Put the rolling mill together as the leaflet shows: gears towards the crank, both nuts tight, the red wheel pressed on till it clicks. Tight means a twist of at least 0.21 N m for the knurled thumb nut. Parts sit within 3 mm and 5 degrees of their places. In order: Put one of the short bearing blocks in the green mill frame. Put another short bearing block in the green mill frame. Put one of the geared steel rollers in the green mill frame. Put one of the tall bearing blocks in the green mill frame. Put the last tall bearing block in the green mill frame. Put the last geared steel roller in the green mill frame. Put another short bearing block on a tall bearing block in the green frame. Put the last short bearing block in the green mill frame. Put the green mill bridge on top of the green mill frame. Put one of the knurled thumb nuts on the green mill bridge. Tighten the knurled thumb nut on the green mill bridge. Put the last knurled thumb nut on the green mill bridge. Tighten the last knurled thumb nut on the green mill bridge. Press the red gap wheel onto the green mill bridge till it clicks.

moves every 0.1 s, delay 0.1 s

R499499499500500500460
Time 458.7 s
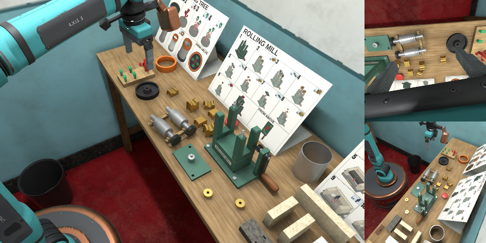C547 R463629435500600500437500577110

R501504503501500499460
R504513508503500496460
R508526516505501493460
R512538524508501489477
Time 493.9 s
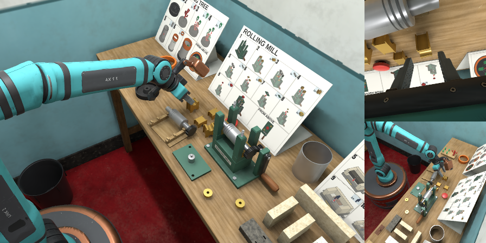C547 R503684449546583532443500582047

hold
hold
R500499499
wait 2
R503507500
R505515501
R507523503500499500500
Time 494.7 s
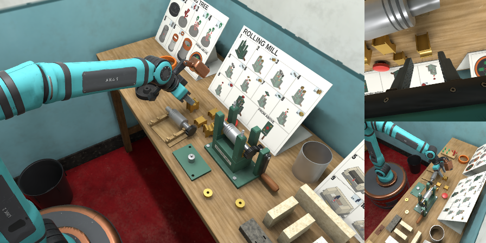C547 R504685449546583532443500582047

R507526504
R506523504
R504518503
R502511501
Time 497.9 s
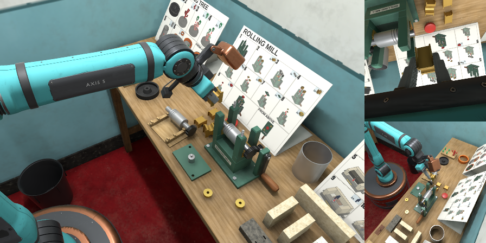C547 R522643406548583529448500585029

R526496484
R521507488500502499500
R514514492
R507513496
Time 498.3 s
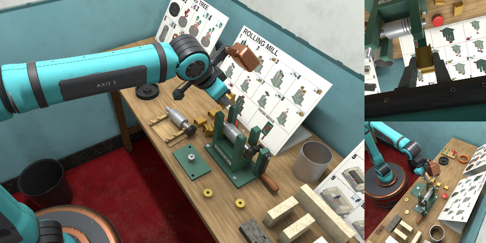C547 R530642401548583529449500586029

hold
R499502499
hold
hold
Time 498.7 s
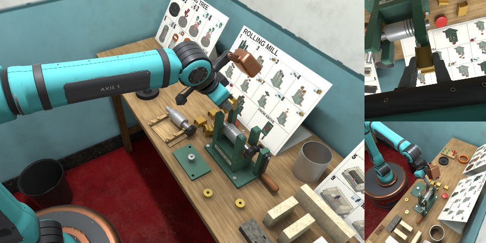C547 R531645400549583528450500587029

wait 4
R498497500
hold
hold
R499502500
R499506501500500501500
R499511501
R499514500
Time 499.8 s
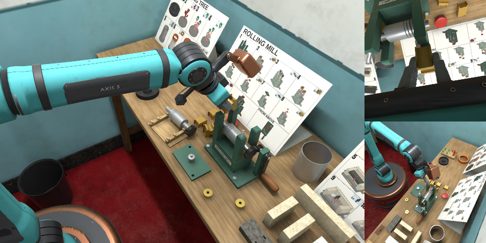C547 R531646401549583528450500587029

R499521500
R499528499
R498534500
R498534500
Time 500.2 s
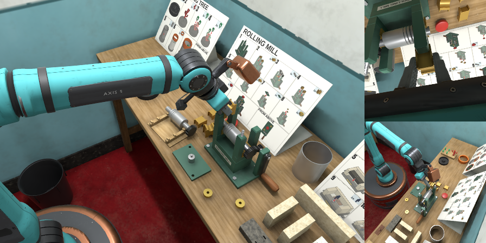C547 R531652401548583528450500587029

R498529500
R498521499
R499511499
hold
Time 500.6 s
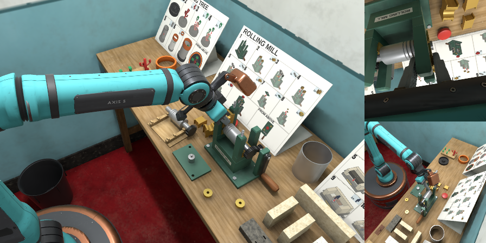C547 R531662401548583528450500587029

hold
hold
hold
R499499500500500500515
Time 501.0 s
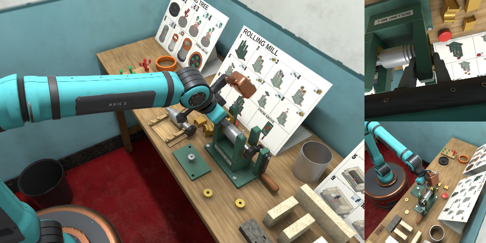C547 R531664401548583528450500587029

R499499500500500500509
hold
hold
hold
hold
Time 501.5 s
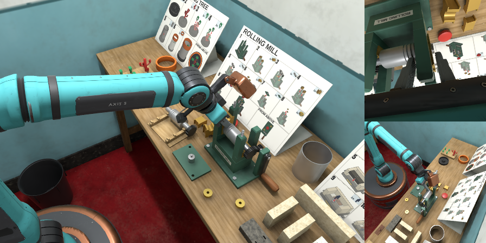C547 R531664401548583528450500587038

R493490497
R488480493
R480467489
R475460487
R472462488500501499500
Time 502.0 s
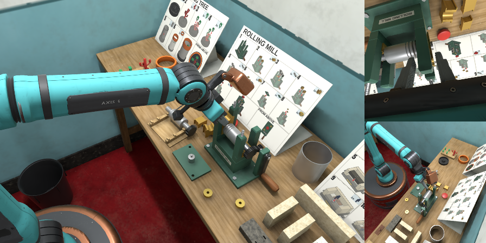C547 R527658399548583528450500587038

R471471491501502498509
R471487496501504497500
R473503502502505495500
R477515506501505495500
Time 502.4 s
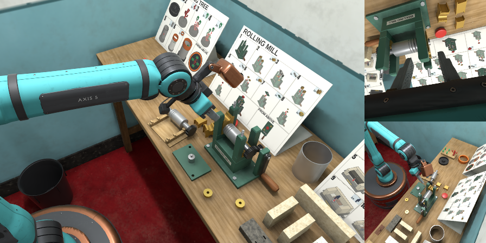C547 R519650396550582527452500588047

R481522509502505495500
R484531514502506494500
R485539520503508493500
R489541525503509492500
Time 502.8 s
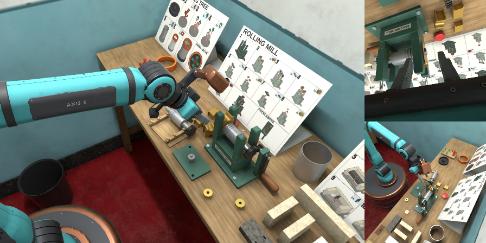C547 R513657399557578526458501591047

R493539528504509492500
R498533527504507493500
R502528525503506493500
R506529525503505494500
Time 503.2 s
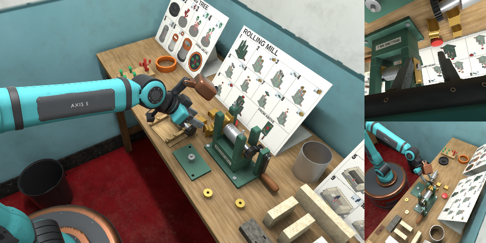C547 R511670408565572523467501594047

R510533526503505494500
R511533522503504495500
R510529516
R506519508
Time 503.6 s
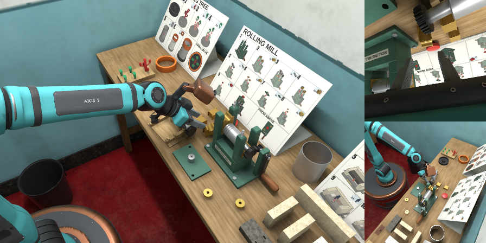C547 R514680415571568521472500596047

hold
hold
hold
hold
R503507500
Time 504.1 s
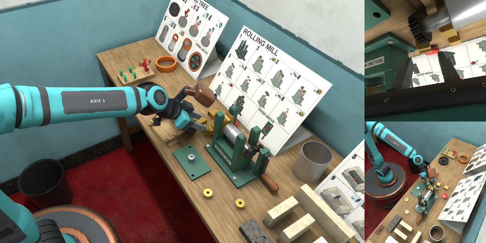C547 R516683417571567521472500596047

R506515501
R510523502
R511526503
R510524503
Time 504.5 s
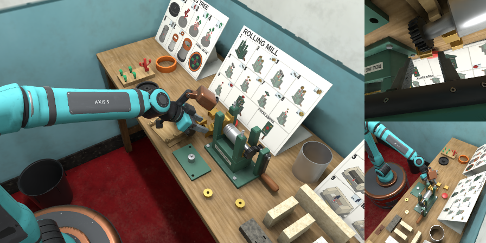C547 R518688417571567521472500596047

R507519502
R504512501
hold
hold
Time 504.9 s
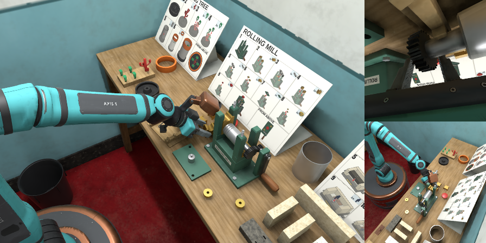C547 R520694418571567521472500596047

hold
hold
R500499500500500500460
R500498500500500500460
R499498500500500500460
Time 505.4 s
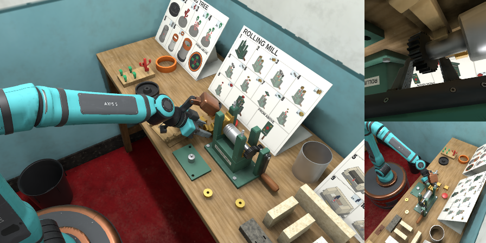C547 R520695418571567521472500596035

R499498500500500500471
hold
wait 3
R499487499
R500475498
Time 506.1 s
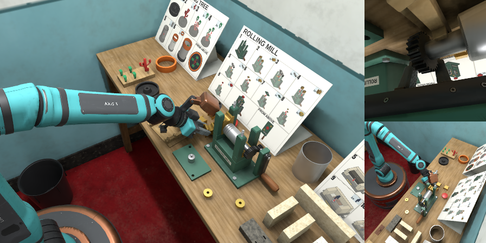C547 R520695418571567521472500596029

R500457497
R501445495
R502435494500499499500
R503430492
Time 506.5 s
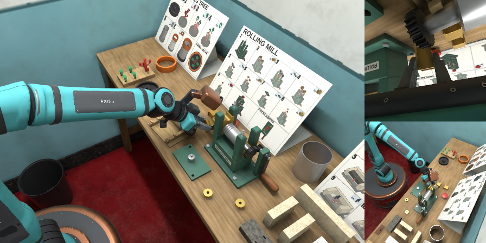C547 R521685417571567521472500596029

R504426490500498499500
R505426489
R506425488500498499500
R507426487500498499500
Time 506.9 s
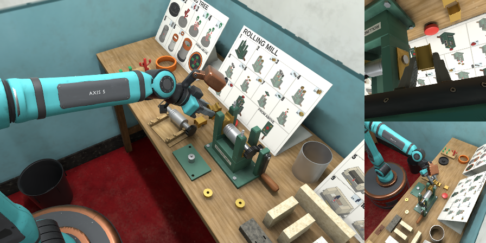C547 R522664415571567522471500596029

R508427483500497499500
R510429479500496499500
R513434473501495499500
R517441468501495500500
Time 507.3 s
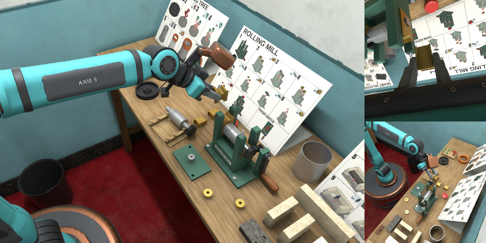C547 R525641410570567524468500595029

R519457466500495500500
R519472466500494499500
R519486465500494499500
R520495463500494499500
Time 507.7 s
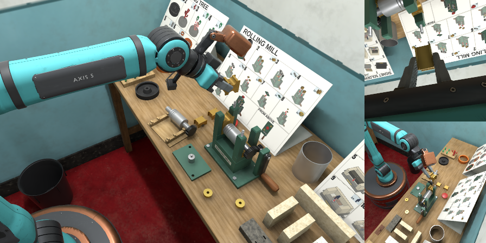C547 R530627401568568528462500593029

R522504459500493499500
R524511456500493499500
R521516460500494499500
R516520468500495499500
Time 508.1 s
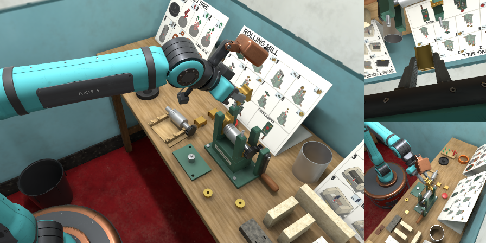C547 R537627389566567533455500589029

R512528476
R509535481500497499500
R506537487
R504532491
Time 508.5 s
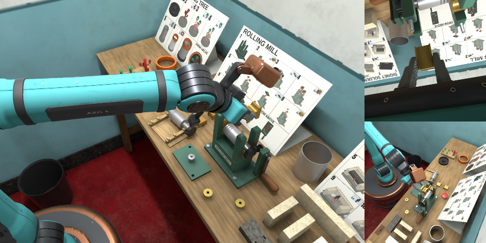C547 R542635380565567536451500587029

R500521496
R499510498
hold
hold
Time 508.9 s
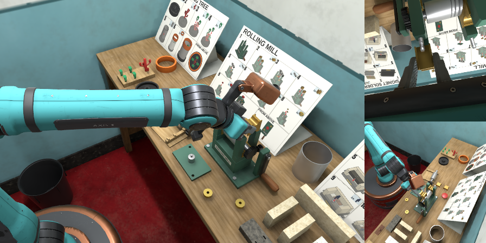C547 R544644378565567537450500587029

hold
R499502500
R499506500500499500500
R499510500
R499513500
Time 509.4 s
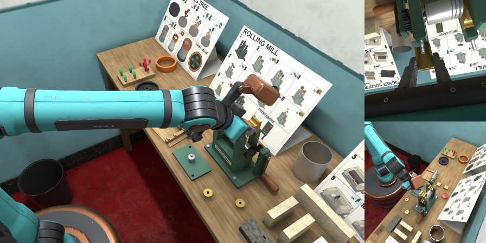C547 R544645378565567537450500587029

R498520500
R498528500
R498534500
R499535500
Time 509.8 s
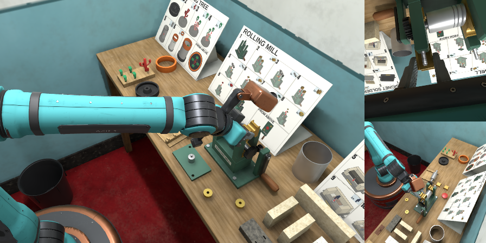C547 R544651378564567537450500586029

R498530500
R499522499
R498512499
hold
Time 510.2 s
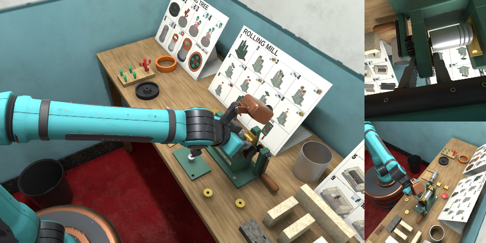C547 R544662378564567537450500586029

hold
hold
R499498500
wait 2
R499499500500500500514
